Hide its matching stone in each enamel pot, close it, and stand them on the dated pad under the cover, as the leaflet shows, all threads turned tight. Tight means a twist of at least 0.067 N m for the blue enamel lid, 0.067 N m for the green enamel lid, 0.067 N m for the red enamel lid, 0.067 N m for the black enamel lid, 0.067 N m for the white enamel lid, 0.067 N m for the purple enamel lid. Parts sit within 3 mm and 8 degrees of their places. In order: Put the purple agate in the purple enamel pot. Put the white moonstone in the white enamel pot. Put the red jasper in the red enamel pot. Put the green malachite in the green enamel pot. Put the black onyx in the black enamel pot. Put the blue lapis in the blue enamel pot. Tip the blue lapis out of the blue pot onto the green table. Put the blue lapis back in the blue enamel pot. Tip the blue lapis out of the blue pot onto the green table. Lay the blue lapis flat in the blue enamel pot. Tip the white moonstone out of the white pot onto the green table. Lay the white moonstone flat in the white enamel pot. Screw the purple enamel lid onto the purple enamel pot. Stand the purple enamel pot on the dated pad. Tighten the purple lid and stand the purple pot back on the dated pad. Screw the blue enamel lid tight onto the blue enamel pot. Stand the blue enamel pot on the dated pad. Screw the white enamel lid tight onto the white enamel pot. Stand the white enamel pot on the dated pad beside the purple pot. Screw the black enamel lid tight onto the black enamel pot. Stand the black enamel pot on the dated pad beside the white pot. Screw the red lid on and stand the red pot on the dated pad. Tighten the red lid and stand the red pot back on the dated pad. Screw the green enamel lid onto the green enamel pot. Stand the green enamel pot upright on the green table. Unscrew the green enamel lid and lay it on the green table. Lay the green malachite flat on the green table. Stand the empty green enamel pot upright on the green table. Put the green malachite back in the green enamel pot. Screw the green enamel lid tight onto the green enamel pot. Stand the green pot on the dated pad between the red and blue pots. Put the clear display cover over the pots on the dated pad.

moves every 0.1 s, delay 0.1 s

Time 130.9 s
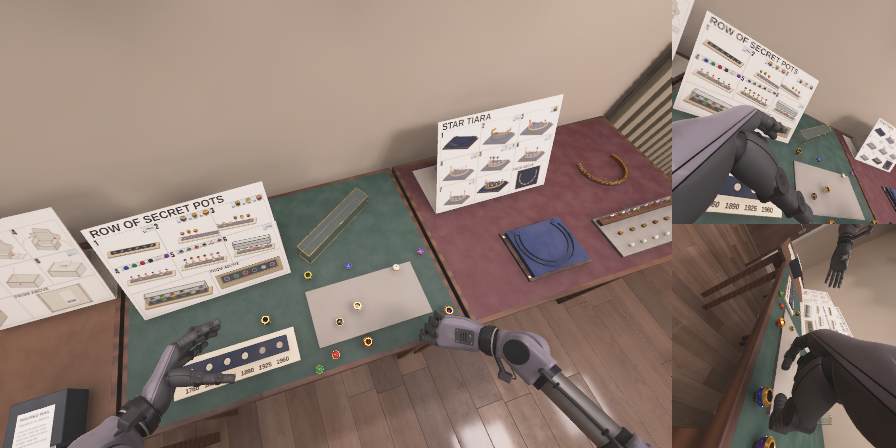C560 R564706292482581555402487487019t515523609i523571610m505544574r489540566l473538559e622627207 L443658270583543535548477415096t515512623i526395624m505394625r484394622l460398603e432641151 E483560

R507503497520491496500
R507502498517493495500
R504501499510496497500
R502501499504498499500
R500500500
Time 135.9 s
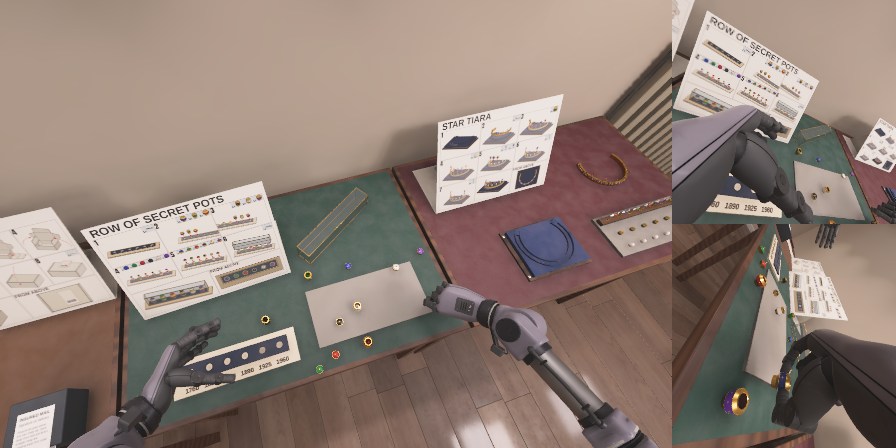C560 R569704313494583556402484512009t515529608i522561610m505545562r488543556l472540550e617633214 L443658270583543535548477415096t515512623i526395624m505394625r484394622l460398603e432641151 E483560

R489501532481527511500
R485502533481528512500
R482503533483528512500
R479504534483528513500
R475505534484528513500
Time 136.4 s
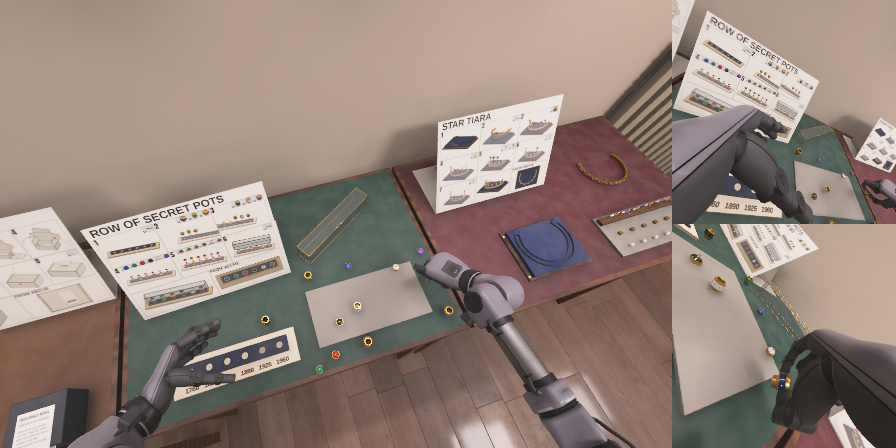C560 R563705329495596527424479561009t515529608i522561610m505545562r488543556l472540550e599644225 L443658270583543535548477415096t515512623i526395624m505394625r484394622l460398603e432641151 E483560

R472505534485528513500
R469506533486527513500
R467506533487527513500
R467505532488525513500
R467503530490523512500
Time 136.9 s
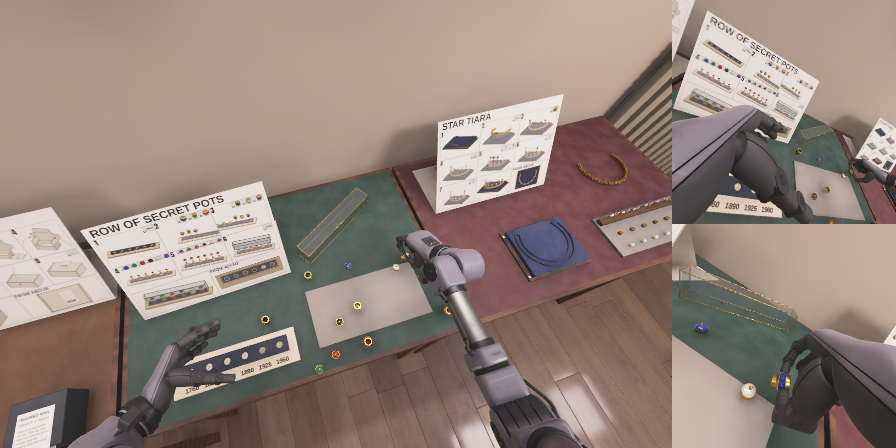C560 R548707345480598507466487593009t515529608i522561610m505545562r488543556l472540550e576649241 L443658270583543535548477415096t515512623i526395624m505394625r484394622l460398603e432641151 E483560

R469501527492521510500
R471500524494519509500
R474499521495517508500
R482500515497512512500
R491502508499505520500
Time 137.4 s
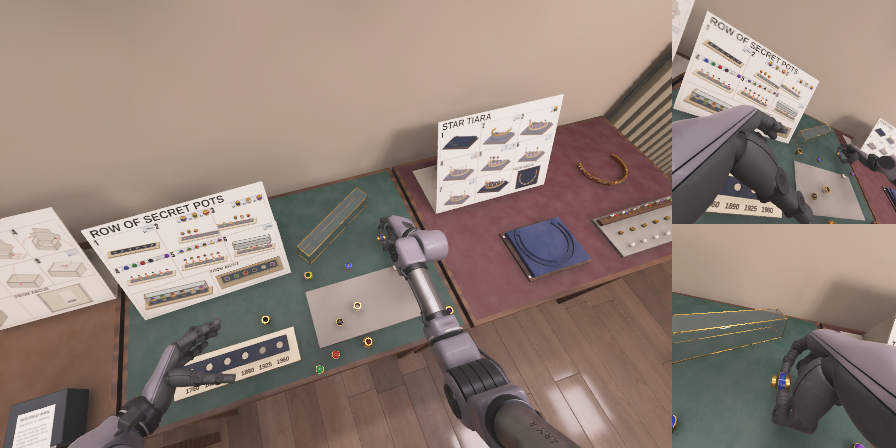C560 R532708358463593503503498600009t515529608i522561610m505545562r488543556l472540550e559646254 L443658270583543535548477415096t515512623i526395624m505394625r484394622l460398603e432641151 E483560

R501505501502501525500
R504505499503500526500
R502504499503500524500
R501503500502500522500
R501503500502500520500
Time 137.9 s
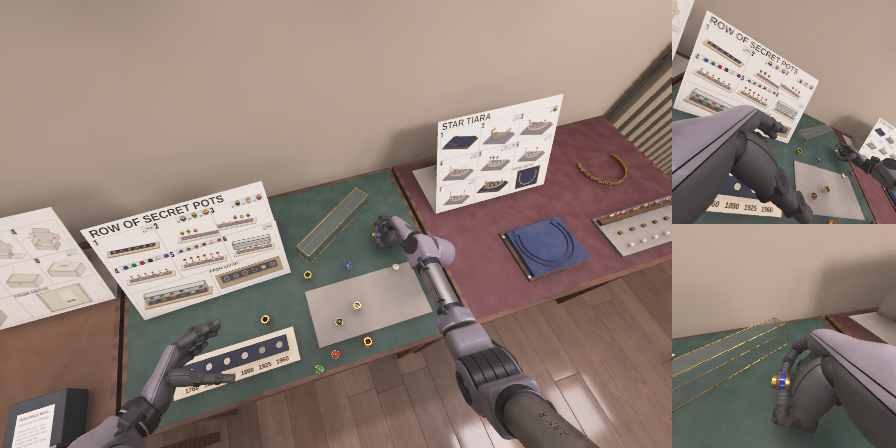C560 R529709360431572506508500600009t515529608i522561610m505545562r488543556l472540550e566645258 L443658270583543535548477415096t515512623i526395624m505394625r484394622l460398603e432641151 E483560

R502502499502500517500
R501502499501500515500
R501502500501499512500
R501500501502500509500
R502498501
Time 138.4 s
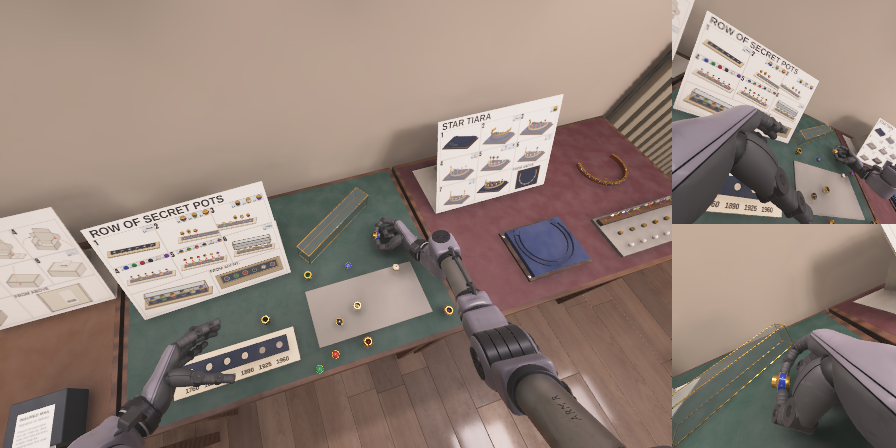C560 R528710360413549507508501600009t515529608i522561610m505545562r488543556l472540550e571639268 L443658270583543535548477415096t515512623i526395624m505394625r484394622l460398603e432641151 E483560

hold
hold
hold
hold
hold
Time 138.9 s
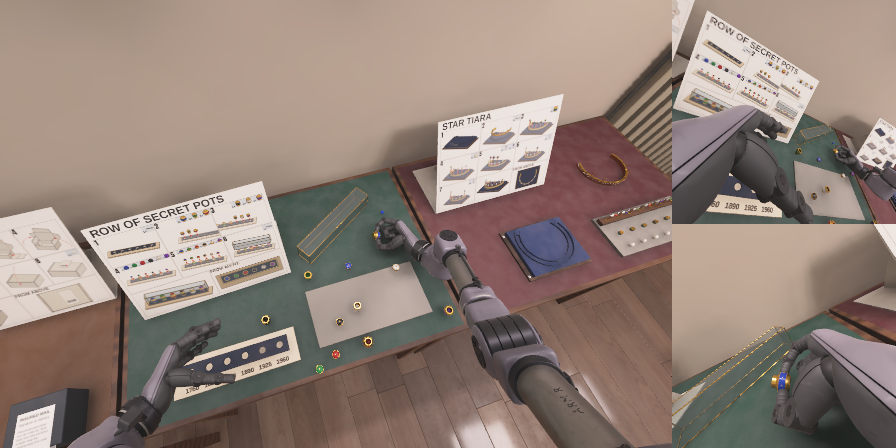C560 R529709360411545508509499600009t515529608i522561610m505545562r488543556l472540550e572637270 L443658270583543535548477415096t515512623i526395624m505394625r484394622l460398603e432641151 E483560

hold
R500493501
R501486500500499499500
R507486492505497494500
R514489485510495488500
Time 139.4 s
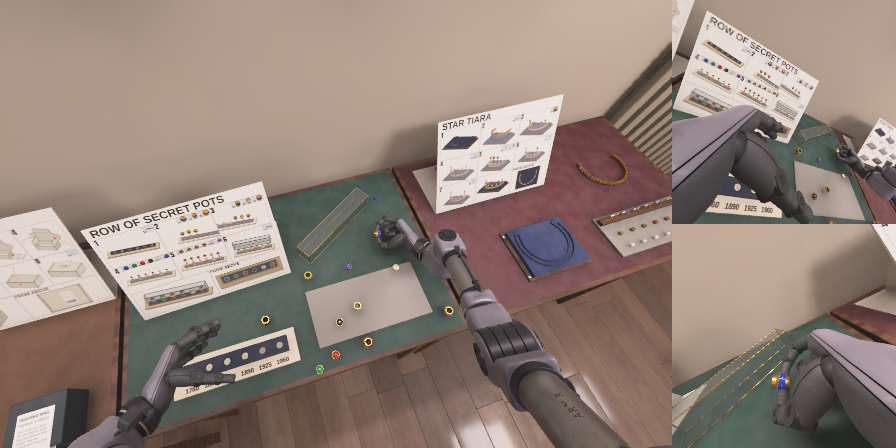C560 R529706361411546507508499600009t515529608i522561610m505545562r488543556l472540550e573639266 L443658270583543535548477415096t515512623i526395624m505394625r484394622l460398603e432641151 E483560

R520489480514493484500
R522487478515491483500
R522486476516490482500
R524486474517488480500
R524487472518487479500
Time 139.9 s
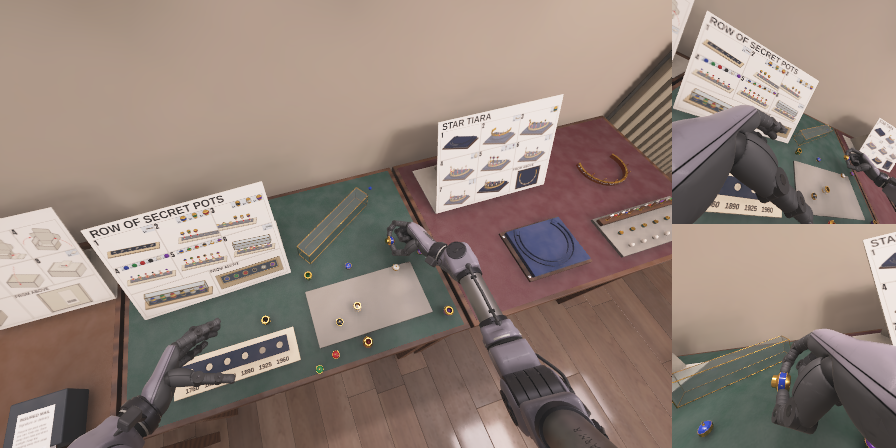C560 R539701351426566510492477597009t515529608i522561610m505545562r488543556l472540550e585645248 L443658270583543535548477415096t515512623i526395624m505394625r484394622l460398603e432641151 E483560

R524487471519486478500
R523489470520485478500
R523491469520484478500
R522494469520483477500
R521496468520482477500
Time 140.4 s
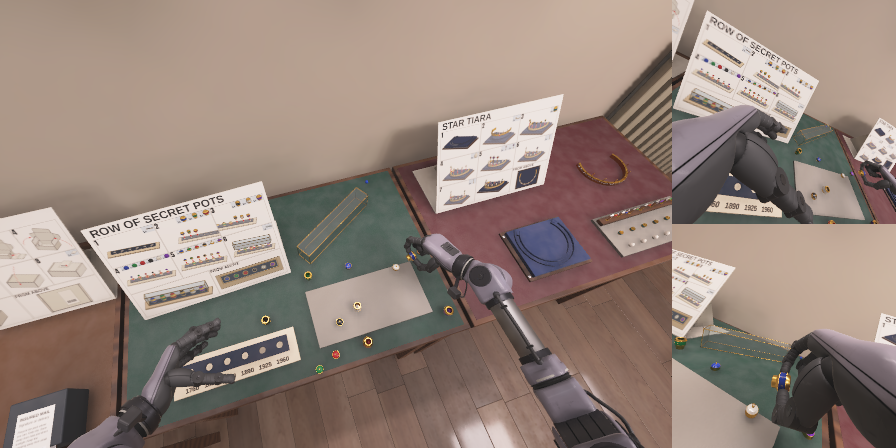C560 R552696337452585521456456578009t515529608i522561610m505545562r488543556l472540550e601642232 L443658270583543535548477415096t515512623i526395624m505394625r484394622l460398603e432641151 E483560

R519500468520481478500
R517503468521481479500
R514507469520480480500
R512511469520480480500
R509513470519480481500
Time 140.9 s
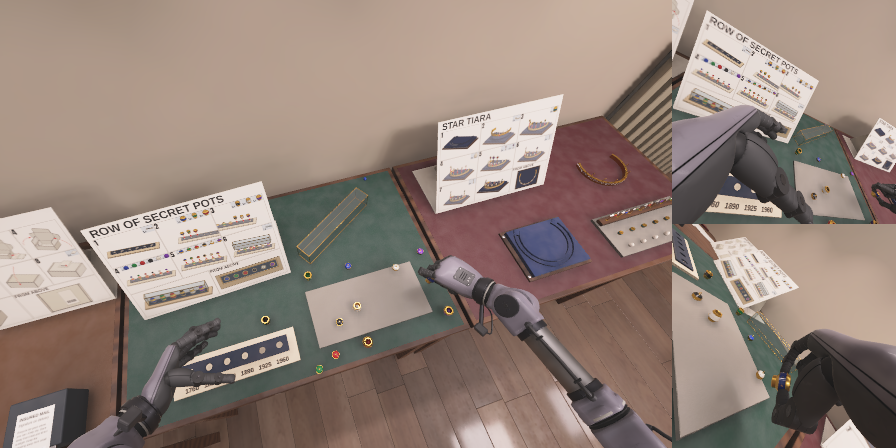C560 R563696321477587543418459540009t515529608i522561610m505545562r488543556l472540550e617633221 L443658270583543535548477415096t515512623i526395624m505394625r484394622l460398603e432641151 E483560

R507515470519480482500
R505516471518480484500t503509497i499489494
R503517472518480485500
R500516474517482487500
R498516475516483489500
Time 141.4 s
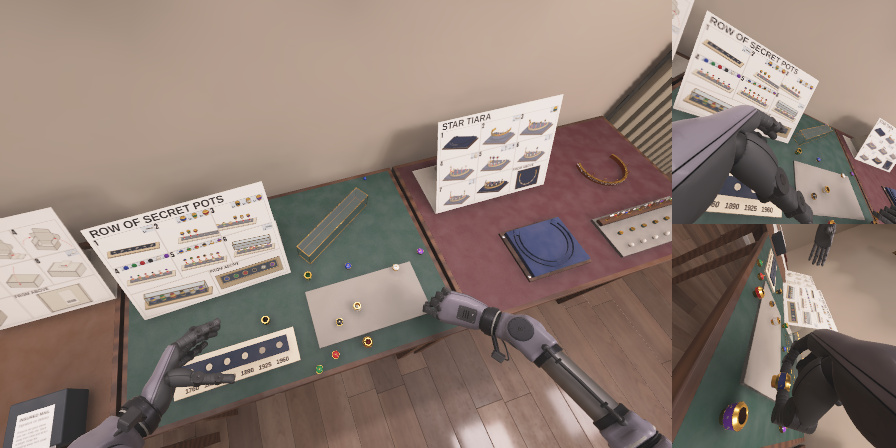C560 R567704305483573566402483494010t515528608i522561610m505545562r488543556l472540550e622628212 L443658270583543535548477415096t515512623i526395624m505394625r484394622l460398603e432641151 E483560

R497515476514483490500
R498512480512486491500
R498508487508491495500
hold
hold
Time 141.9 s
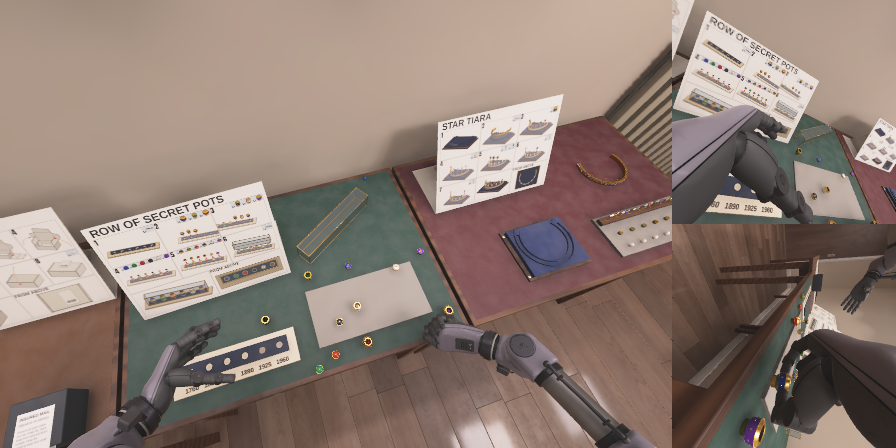C560 R565709296477562575404500471010t515528608i522561610m505545562r488543556l472540550e620628208 L443658270583543535548477415096t515512623i526395624m505394625r484394622l460398603e432641151 E483560

hold
hold
hold
hold
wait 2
R501504500500500504500
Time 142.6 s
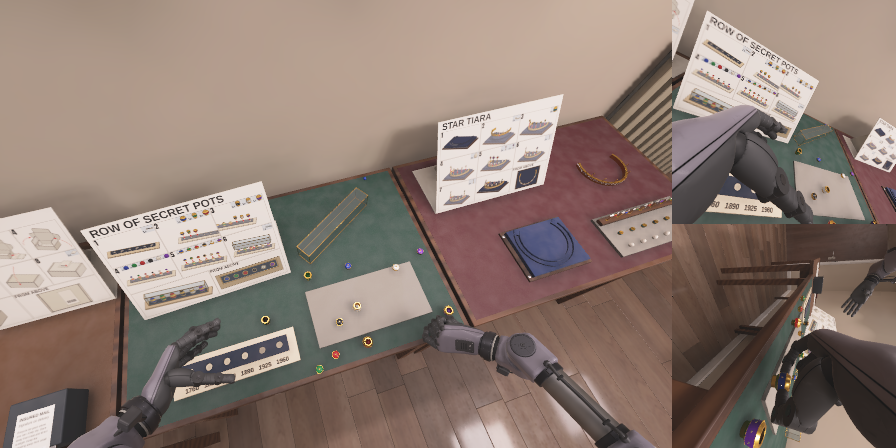C560 R565709296476561575405500470010t515528608i522561610m505545562r488543556l472540550e620628208 L443658270583543535548477415096t515512623i526395624m505394625r484394622l460398603e432641151 E483560

R501508500500499507500
R502509500500499507500
R501507500500500506500
R500506500
R500504500
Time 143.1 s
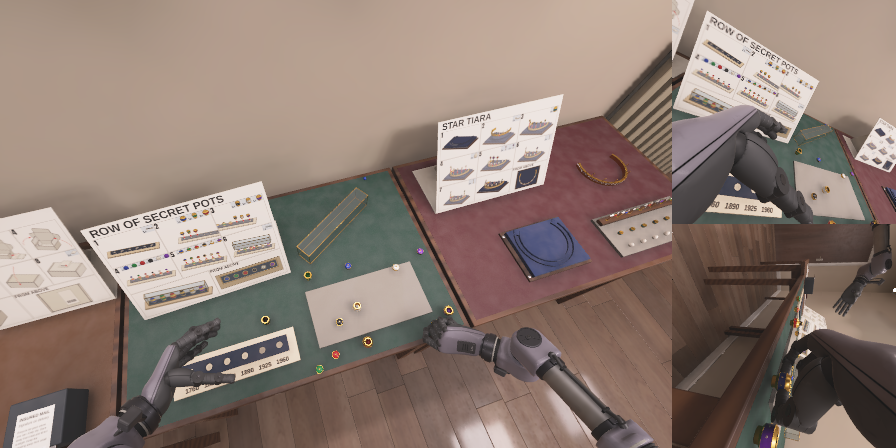C560 R565713296470559575405490470010t515528608i522561610m505545562r488543556l472540550e619630211 L443658270583543535548477415096t515512623i526395624m505394625r484394622l460398603e432641151 E483560

R500503500
hold
R500501500
hold
hold
hold
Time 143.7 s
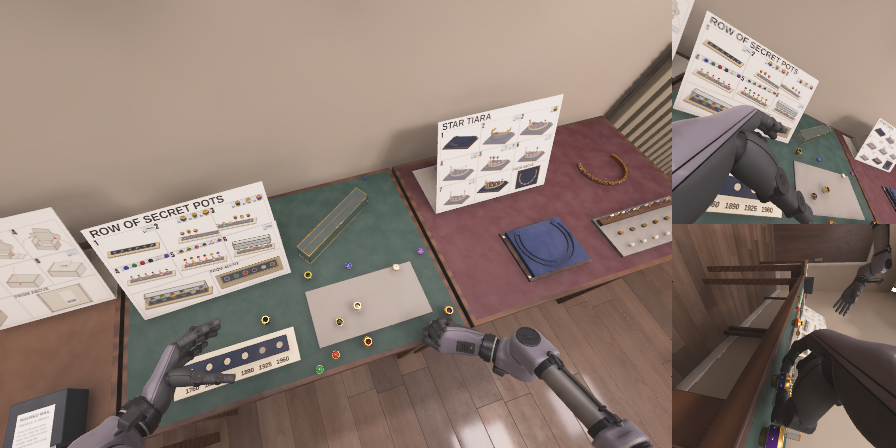C560 R565714296470559575405490470010t515528608i522561610m505545562r488543556l472540550e618631212 L443658270583543535548477415096t515512623i526395624m505394625r484394622l460398603e432641151 E483560

Rt501504499i500494497
Rt499500500i500499500
Rt500499500i500501500
hold
Rt501499500i500501500
